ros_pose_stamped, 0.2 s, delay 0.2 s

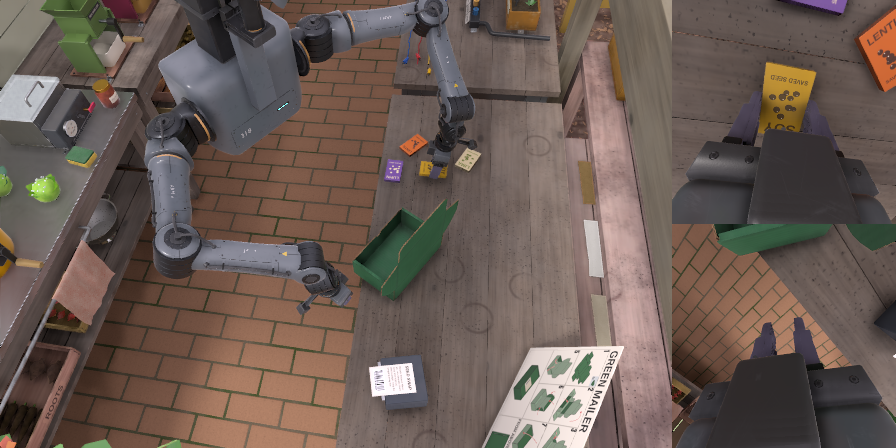R 519 -157 132, -2 26 -97, 100 8 0, 26. L 383 406 53, -14 -9 -99, -56 83 0, 54. Base. Camera 995 -475 1408, -43 31 -85, 69 72 -9
right_pose: {position: {x: 0.5186, y: -0.1572, z: 0.1321}, orientation: {x: -0.673, y: -0.728, z: -0.088, w: 0.095}}
right_gripper: {position: 0.0259}
left_pose: {position: {x: 0.3825, y: 0.4064, z: 0.0527}, orientation: {x: 0.295, y: -0.952, z: 0.024, w: 0.081}}
left_gripper: {position: 0.0542}
base: {forward: 0.0000, left: 0.0000, turn_left: 0.000}

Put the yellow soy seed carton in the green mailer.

right_pose: {position: {x: 0.5184, y: -0.1576, z: 0.1320}, orientation: {x: -0.673, y: -0.728, z: -0.088, w: 0.095}}
left_pose: {position: {x: 0.3824, y: 0.4068, z: 0.0670}, orientation: {x: 0.295, y: -0.952, z: 0.024, w: 0.082}}
left_gripper: {position: 0.0516}
